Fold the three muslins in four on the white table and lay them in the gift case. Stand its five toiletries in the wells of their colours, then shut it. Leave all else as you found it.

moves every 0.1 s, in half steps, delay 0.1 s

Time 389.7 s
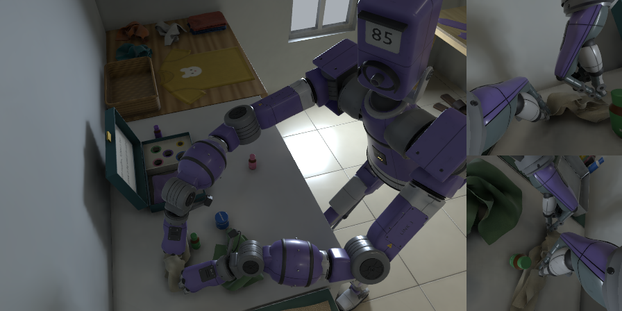C547 R448735380477590538492537408000t513542626i517551626m507544564r490542557e500675444 L456739353449585512581542541000t512457625i520450625m506455563r490457556e575711353

Rr500501499
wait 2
R498492499 L498492499
R496484500 L498484499
R496480500 L497480501
R498480499 L497480501
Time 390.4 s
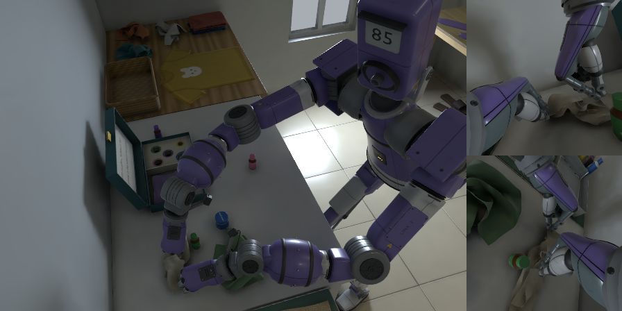C547 R448733380477590538492537408000t513542626i517551626m507545563r490543556e500674444 L455737353449585512581542542000t512457625i520450625m506455563r490457556e575710352

R498480499 L496480500
R496482500t502502499i499500500m500500501r500500501 L497482498
Rt502501499m500499505r500499504 L498488499
R500496500m500498507r500498506
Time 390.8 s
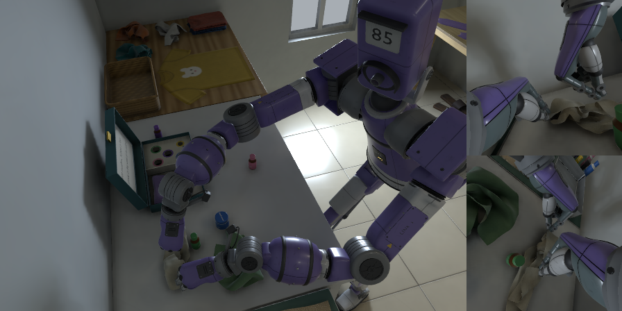C547 R447729380477590538492537408000t513542626i517552626m507545563r490543556e500672444 L455733353449585512581542541000t512457625i520450625m506455563r490457556e574709351

Rt502509497i502492498m500499506r500498505
Rt501506498i501495498m500500502r500500502
Rm500500501r500500501
Rt501506498i500495498
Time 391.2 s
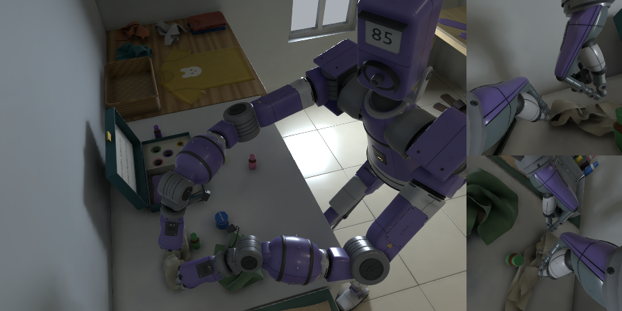C547 R447728380477590538492537408000t514541625i517552626m507544570r490541562e499672444 L455732353449585512581542541000t512457625i520450625m506455563r490457556e574709351

Rt502507498i501494498m500500499r500500499
R499496502498500499500t502506498i501495499r500500499 L498498499
R500480512494504494500t501499499i500501500m500500501r500500501e490488522 L489478498498498499500e485484493
R502460523488508490500t501487500i499512501m500500503r500500503 L479454496495498497500
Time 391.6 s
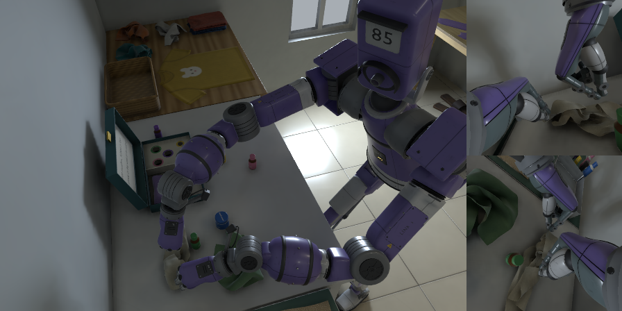C547 R447728380478590537492536407000t514542625i517553626m507544569r490541562e499672444 L454732353449585512581542542000t512457625i520450625m506455563r490457556e574709351

R504452531484510487500t500479500i498520500m500500504r500499504 L474444495492500497500
R504454531483510486500t500483500i498521501m500500503 L476442496492500497500
R503458528483510486500i499515499 L483444496495500497500
R505462529484510485500i500505498 L488442497495500497500
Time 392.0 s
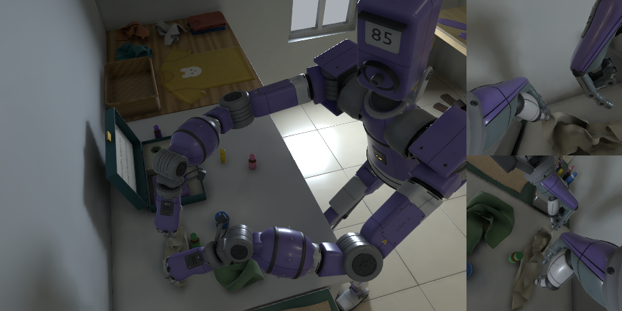C547 R448717386489596527488526404020t514522625i515571627m507543574r490540566e496670455 L449719352451587507581542540000t512457625i520450625m506455563r490457556e567702350

R505464532485512483500t501499500i500500499 L490440501492500497500
R504464531484514480500i500499499 L492438505492500497500
R504466531483514479500i500499500 L494440506493502496500
R505466532483514479500t500501500 L494436506491502496500
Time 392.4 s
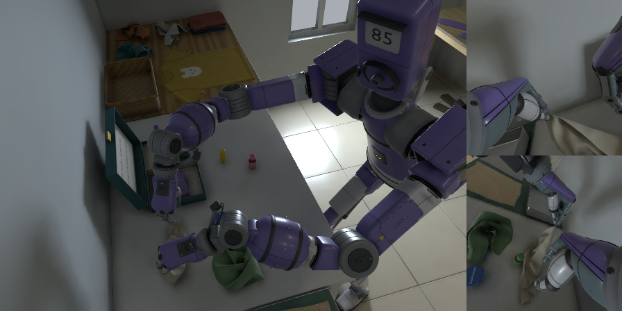C547 R450709392504599515481516403023t515520625i515573626m507543574r490540566e495669465 L447706352453588503582542538000t512457625i520450625m506455563r490457556e563695349

R507470533483512479500 L495436508491500496500
R507472533484512477500 L495438511492500497500e479460499
R507474533482514476500 L495438511492500497500
R508476529483514479500 L497444508492500495500
